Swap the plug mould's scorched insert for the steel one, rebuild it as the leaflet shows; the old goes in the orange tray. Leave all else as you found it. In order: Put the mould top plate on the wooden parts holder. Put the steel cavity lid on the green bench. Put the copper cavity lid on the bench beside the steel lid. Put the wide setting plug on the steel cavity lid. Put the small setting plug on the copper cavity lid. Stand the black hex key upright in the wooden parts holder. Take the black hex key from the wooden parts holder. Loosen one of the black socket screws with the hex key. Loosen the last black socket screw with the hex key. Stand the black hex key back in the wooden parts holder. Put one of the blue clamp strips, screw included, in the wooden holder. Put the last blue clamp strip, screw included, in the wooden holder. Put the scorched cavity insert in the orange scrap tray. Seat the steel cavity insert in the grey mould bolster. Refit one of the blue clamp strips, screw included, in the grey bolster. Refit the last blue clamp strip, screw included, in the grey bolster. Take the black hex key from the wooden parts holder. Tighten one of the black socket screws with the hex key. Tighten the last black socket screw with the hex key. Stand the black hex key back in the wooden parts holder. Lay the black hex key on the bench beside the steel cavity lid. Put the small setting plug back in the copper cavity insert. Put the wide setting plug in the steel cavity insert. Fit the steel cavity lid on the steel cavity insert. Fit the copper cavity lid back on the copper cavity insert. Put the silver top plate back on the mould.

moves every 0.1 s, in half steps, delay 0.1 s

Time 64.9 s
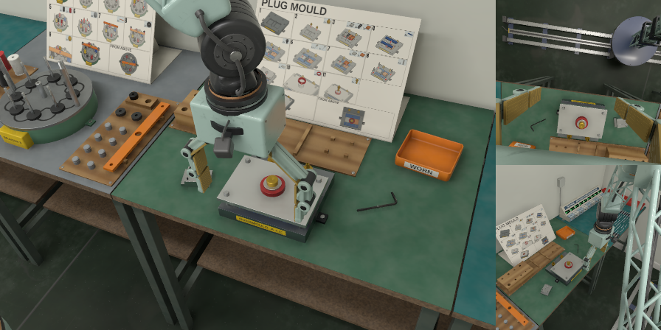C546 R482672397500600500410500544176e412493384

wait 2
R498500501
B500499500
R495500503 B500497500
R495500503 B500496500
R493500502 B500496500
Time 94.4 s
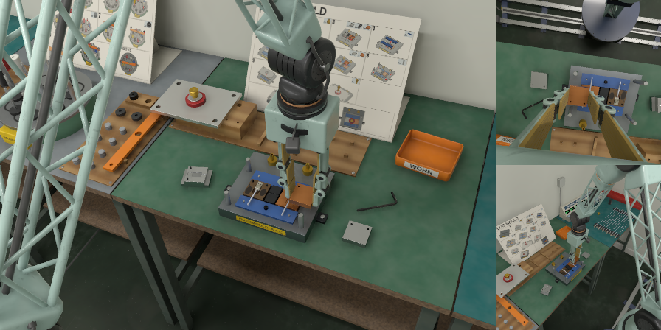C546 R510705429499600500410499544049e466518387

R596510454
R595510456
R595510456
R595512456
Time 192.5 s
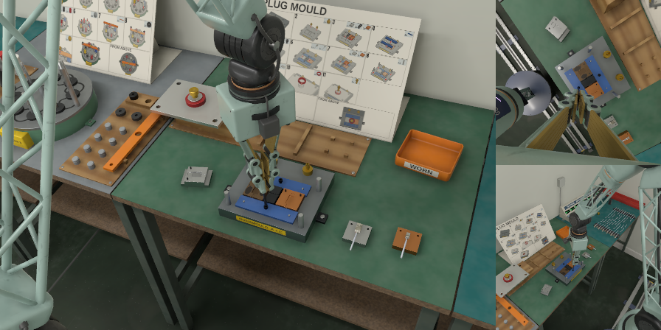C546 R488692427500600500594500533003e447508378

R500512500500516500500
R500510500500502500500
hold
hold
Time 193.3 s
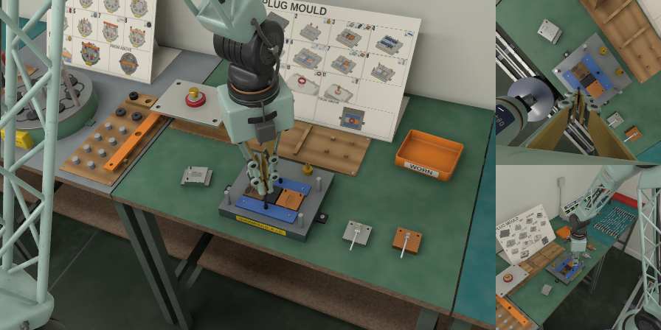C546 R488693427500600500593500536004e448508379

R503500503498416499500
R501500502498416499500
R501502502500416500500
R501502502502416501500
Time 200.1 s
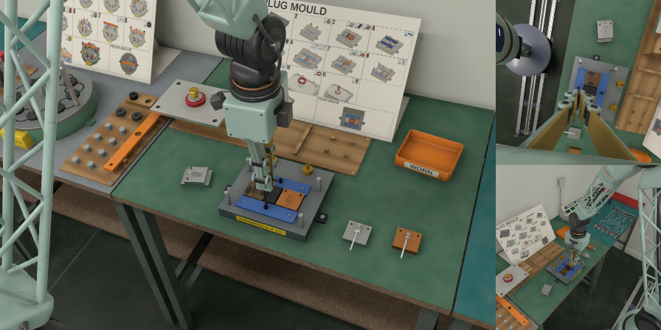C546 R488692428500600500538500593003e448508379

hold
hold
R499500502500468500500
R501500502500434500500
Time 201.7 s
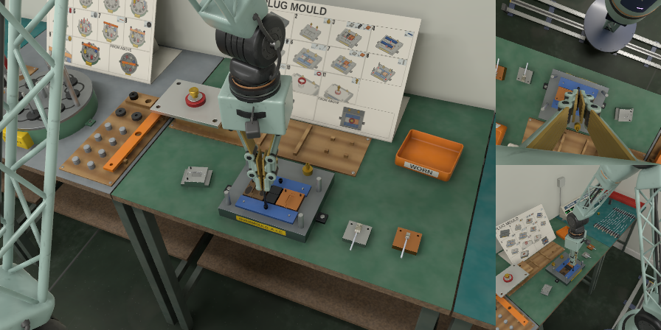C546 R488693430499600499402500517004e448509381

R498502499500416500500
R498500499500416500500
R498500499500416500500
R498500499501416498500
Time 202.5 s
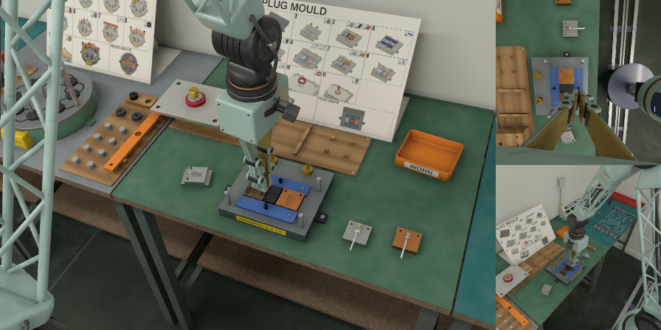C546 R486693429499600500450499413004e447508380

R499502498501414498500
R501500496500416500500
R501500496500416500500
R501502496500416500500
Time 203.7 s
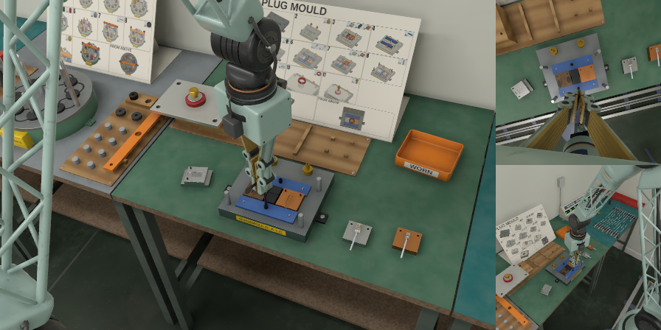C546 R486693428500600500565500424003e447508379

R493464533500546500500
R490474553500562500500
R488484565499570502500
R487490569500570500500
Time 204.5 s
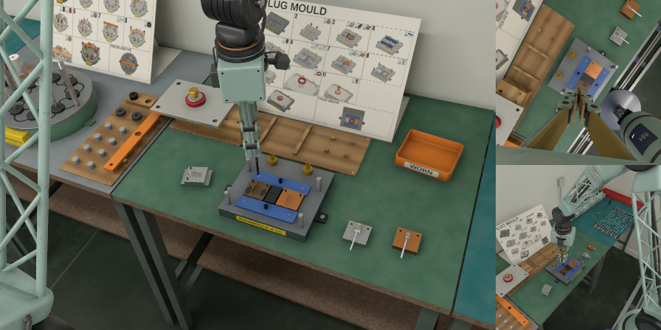C546 R482685448500600499491499400003e442509386

R487492569502572501500
R485492569502570499500
R485492569504570499500
R487494569504570499500
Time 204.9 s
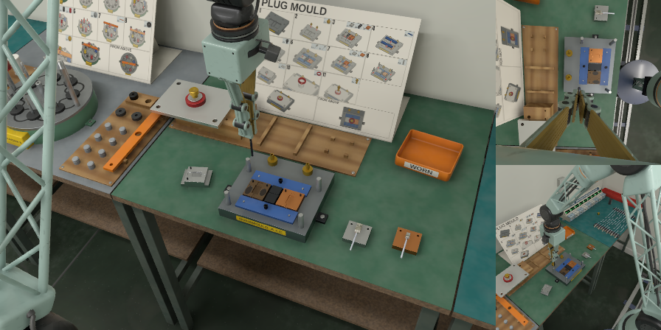C546 R480683462500600498443499418003e441512393

R487494569504572501500
R487494569502572501500
R487492569502572501500
R486492567502570501500
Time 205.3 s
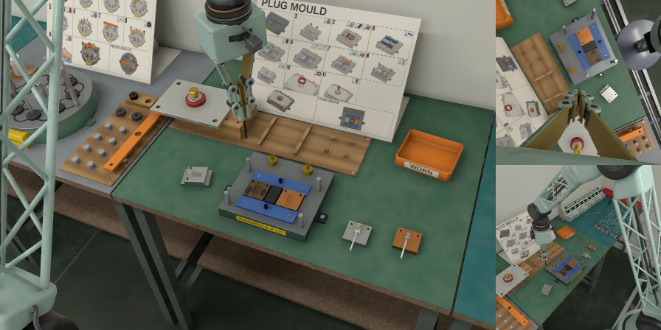C546 R477682476500600499410500457003e439516401

R487492569504570501500
R485494569502570499500
R488498567502570499500
R487506563502566501500
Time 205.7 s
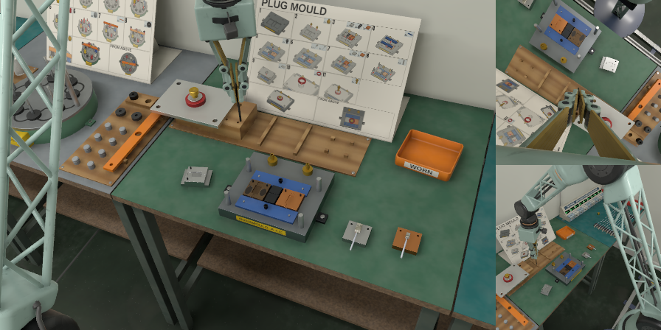C546 R474680490500600499400500506003e438520408

R492516545504550501500
R496524524504532501500
R498518508504516499500
hold
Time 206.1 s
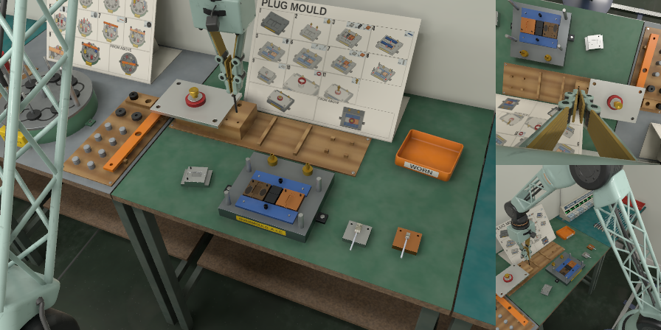C546 R472683500500600499409500542003e438524415

R501500498
hold
hold
hold
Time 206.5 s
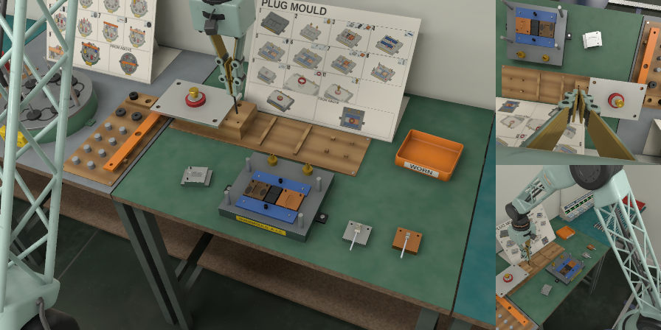C546 R472684500500600500410500544003e438524415

hold
R500520500
R501538498
R500540500
R500524500
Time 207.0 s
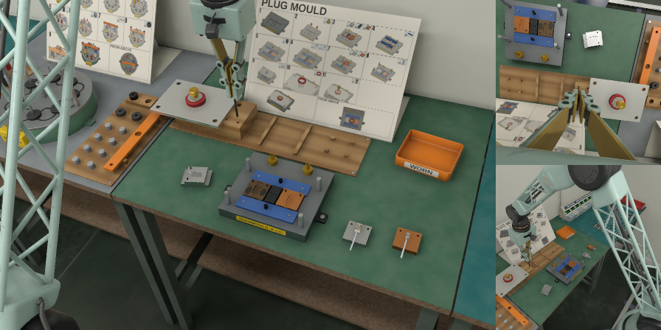C546 R472688500500600500410500544004e439526417

R500512500500500500500
R501512498
hold
hold
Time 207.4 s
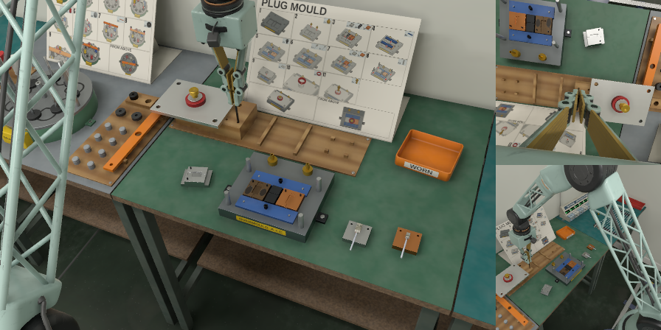C546 R472692500500600500410500544004e440528419

R500500500
hold
hold
R500508500
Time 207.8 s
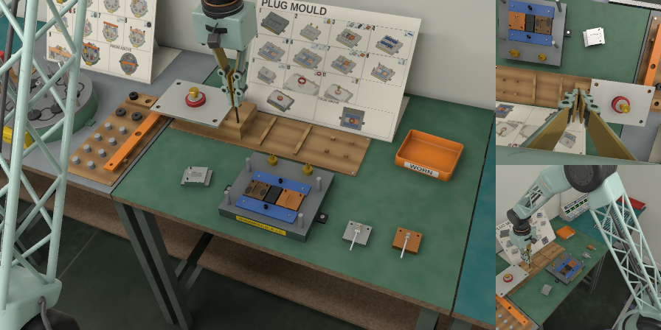C546 R472692500500600500410500544004e440528419

R500516500
R501518502495500503500
R503514505493500504500
R503510505493500504500
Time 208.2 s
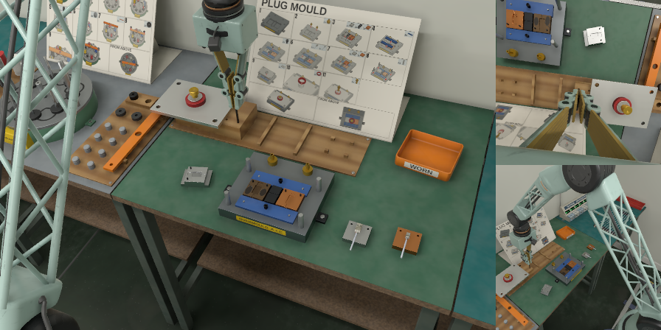C546 R473694500500600499410500544004e441529421

hold
hold
R500500500500500500514
R500500500500500500500
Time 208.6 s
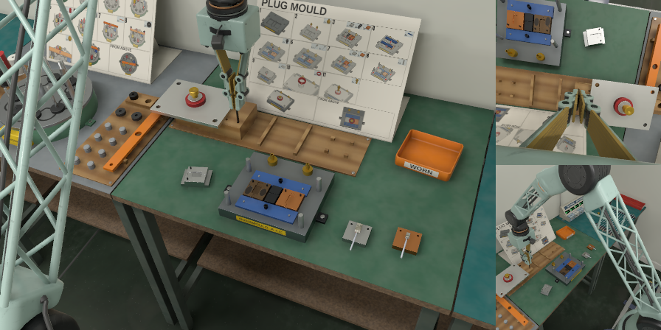C546 R473696501498600496410500544004e442531423

hold
hold
hold
hold
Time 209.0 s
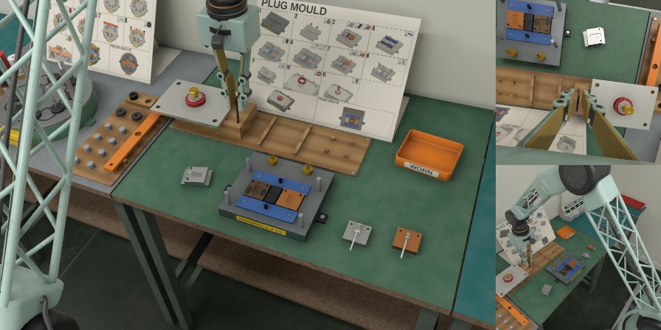C546 R473696501498600496410500544020e442531423

R500496500
R500476500
R501450498500500500506
R502434494
R507434483500500500523
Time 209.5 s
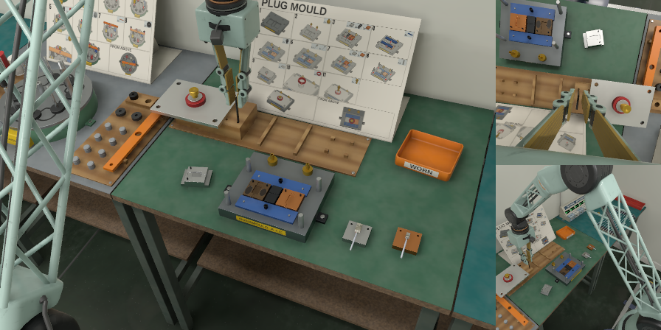C546 R473691500498600496410500544020e441529421

R520452451500500500500
R532470420500500500532
R540488399502500501500
R541496395500500500524
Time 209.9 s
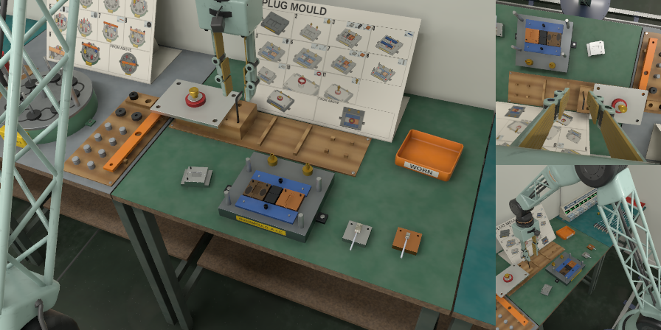C546 R476681491498600497410500544055e440522410

R542500391
R544504394499500498527
R543510396
R541518395499500498527
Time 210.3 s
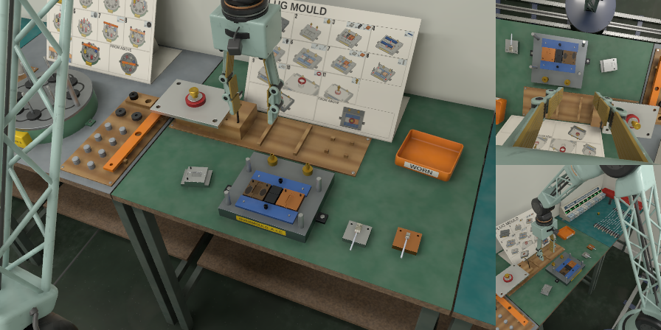C546 R485680470498600499410499544088e444515396

R540536401
R535554410498500499528
R526580437
R514598462497500497526
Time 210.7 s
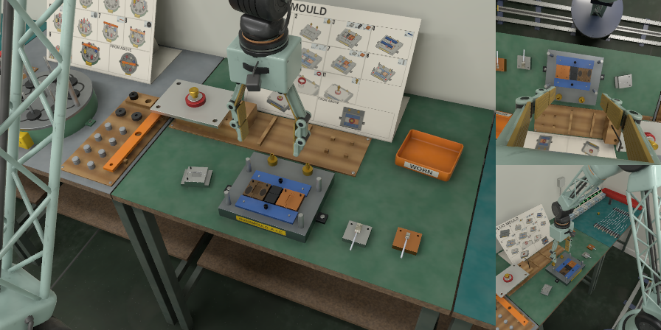C546 R493687449498600501410498544124e449512388

R506608485497500495500
R501604496
R499584502
R499560502501500498500
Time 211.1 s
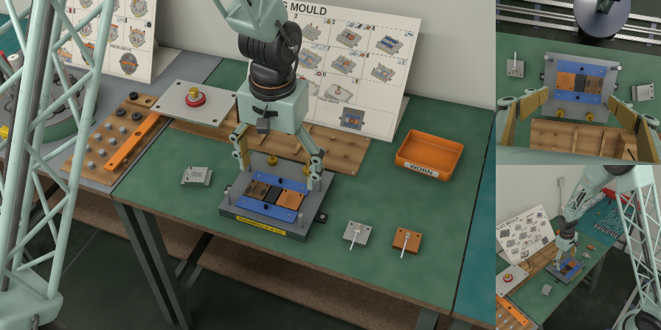C546 R495708444499600500410499544149e459521398

R500528500
hold
R500500500
hold
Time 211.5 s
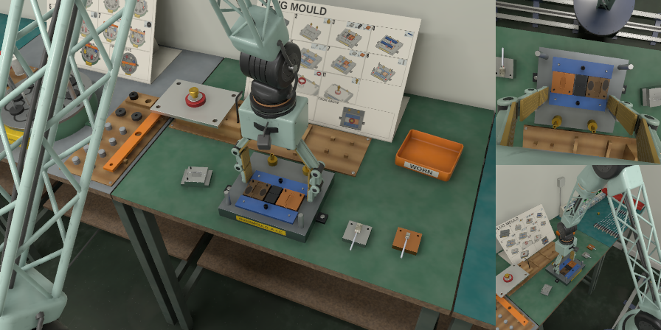C546 R495715444500600500410500544149e463525403

hold
R500500500500500500481
hold
hold
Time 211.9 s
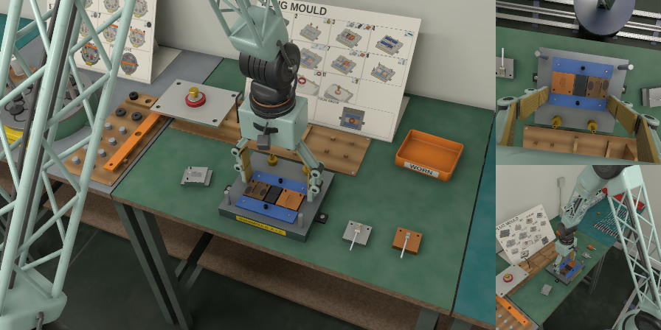C546 R495716444500600500410500544149e463525403

hold
hold
hold
hold
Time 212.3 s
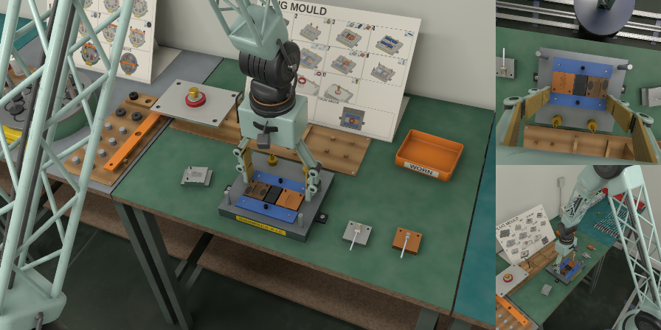C546 R495715444500600500410500544139e462525402

hold
R500500500
R500494500
R500490500
R500488500
R500490500
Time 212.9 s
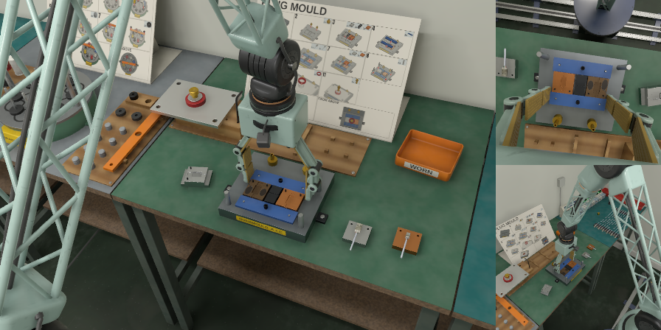C546 R495714444500600500410500544139e462524402

R500492500
R500492500
hold
hold
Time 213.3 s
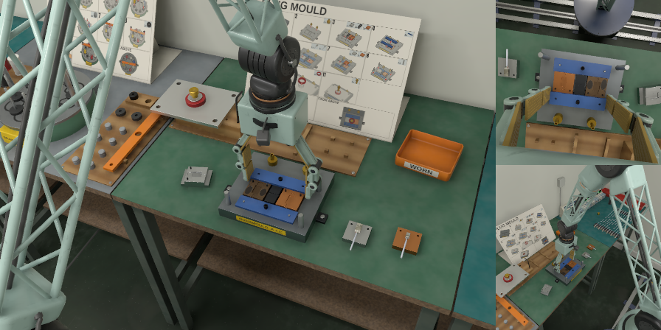C546 R495712444500600500410500544139e461523401

hold
R500474500
R500448500
R498422499
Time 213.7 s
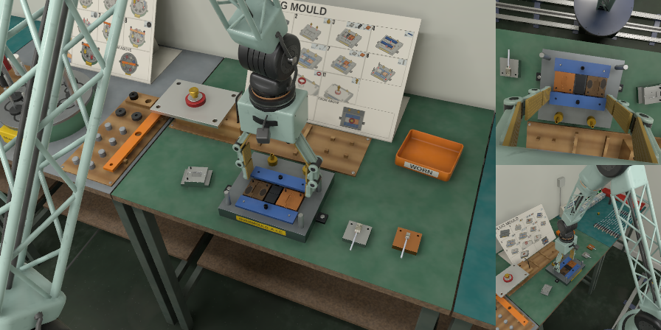C546 R495709444500600500410500544139e461523400

R501420504
R504430522
R510450546
R514474576
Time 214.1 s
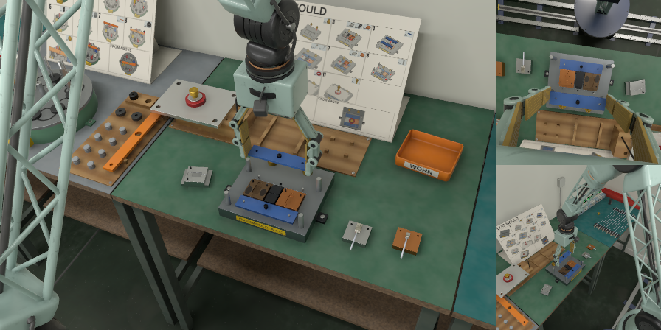C546 R496694447500600501410500544139e453515391

R519484598
R522494610
R523500612
R523506612
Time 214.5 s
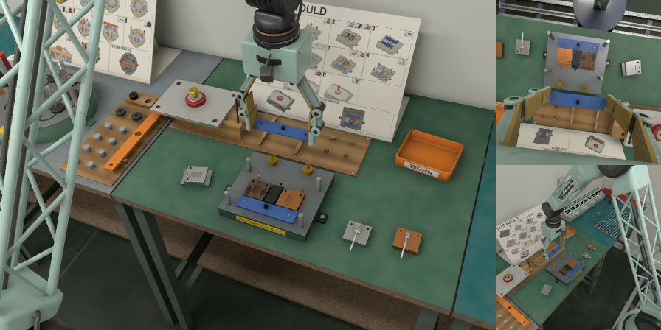C546 R499691467499600498410500544139e454520400

R522514610
R521532603
R518552592
R514578568
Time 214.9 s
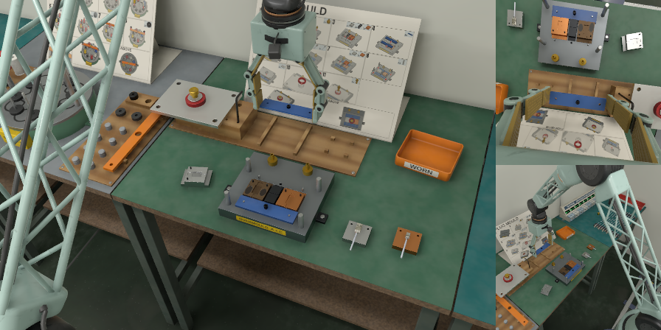C546 R504695489499600498410500544139e458530414

R509592542
R503584518
R501560504
R499530496
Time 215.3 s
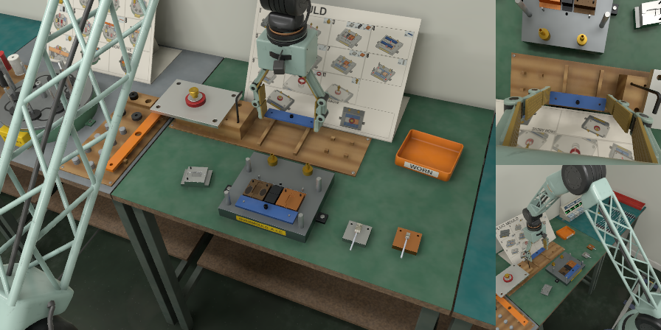C546 R505712497499600499410500544139e463543426

hold
R501498498
hold
hold
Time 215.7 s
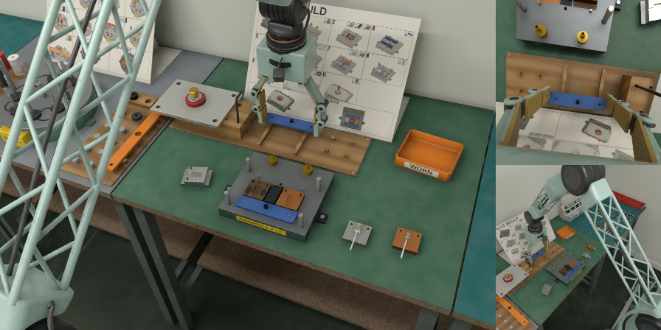C546 R505715496500600500410500544139e464544427

R500508500
R500514500
R500518500
R500514500
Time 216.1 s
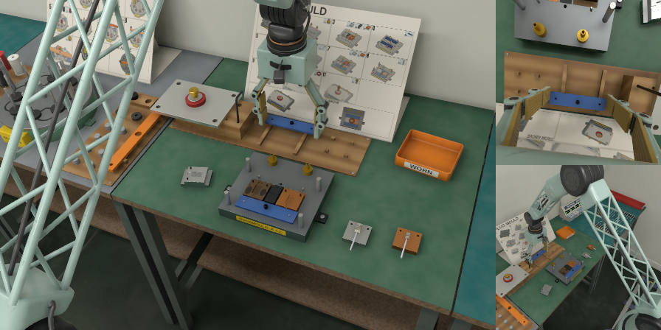C546 R505717496500600500410500544139e464545427

R500510500
R500506500500500500510
R500502500
hold
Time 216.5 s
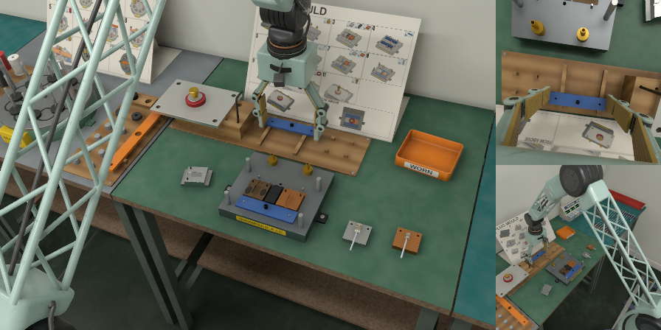C546 R505718496500600500410500544140e465546428

hold
hold
hold
R500476500
R499452496
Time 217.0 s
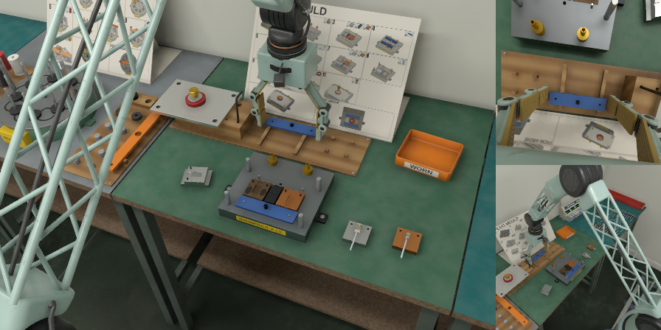C546 R505718496500600500410500544149e465546428

R494428476
R488426453
R479442424
R476468404
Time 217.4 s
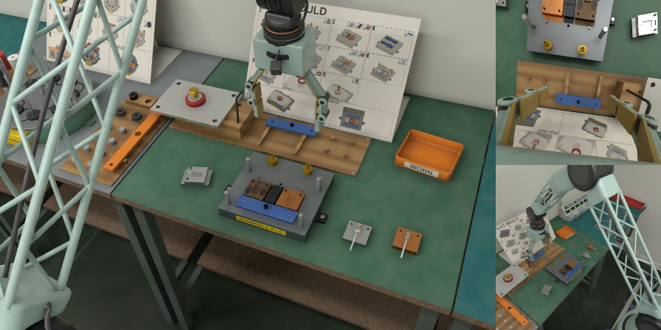C546 R504704490501600501410500544149e461537421

R473492393
R472498391
R471500393
R472500391
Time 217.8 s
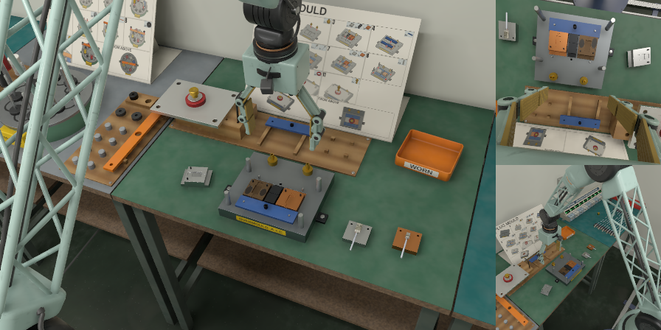C546 R498702469501600502410500544149e457526408

R472500391
R473502393
R473506393
R472514397
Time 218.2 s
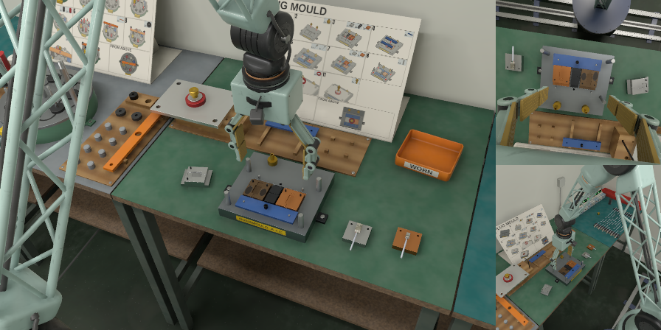C546 R493702446501600502410500544149e455518396

R479534418
R484554444
R493562473
R497550489
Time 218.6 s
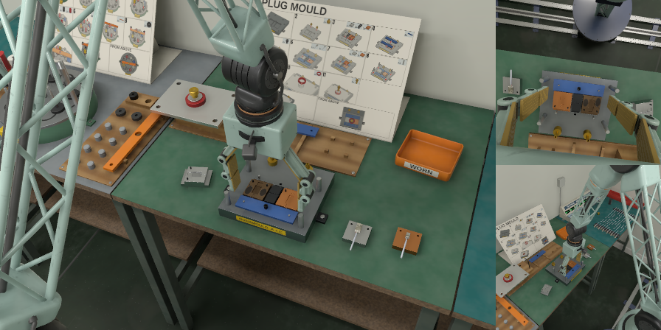C546 R489710431500600501410500544149e457517392

R500528500
hold
hold
hold
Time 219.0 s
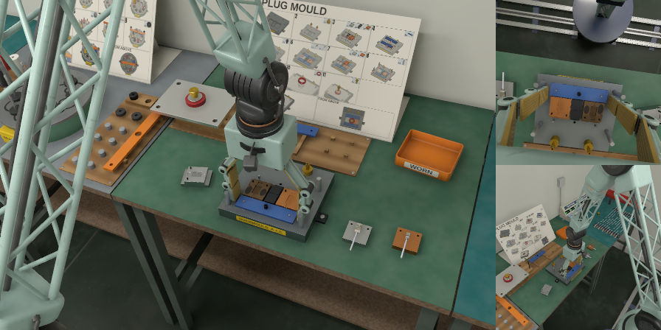C546 R488715431500600500410500544149e461521397

hold
R500500500500500500481
hold
hold
hold
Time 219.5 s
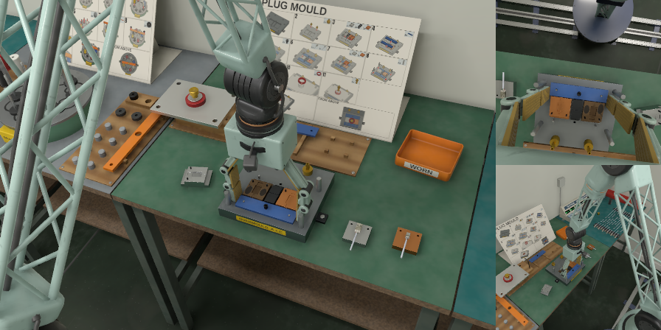C546 R489715431500600500410500544141e461521397

hold
hold
R500498500
R500494500
R500490500
